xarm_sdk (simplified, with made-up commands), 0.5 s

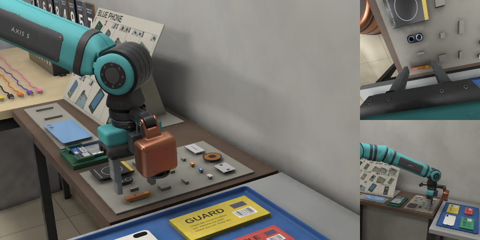R 352 -627 39, 0 0 -100, 96 -27 0, 58. Camera -235 -1386 504, 64 68 -34, 71 -70 -6
arm.set_servo_cartesian([351.7, -627.0, 38.8, 179.8, -0.2, 74.4])
arm.set_gripper_position(450)

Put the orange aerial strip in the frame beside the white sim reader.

arm.set_servo_cartesian([349.6, -629.9, 30.7, 179.8, 0.1, 74.5])
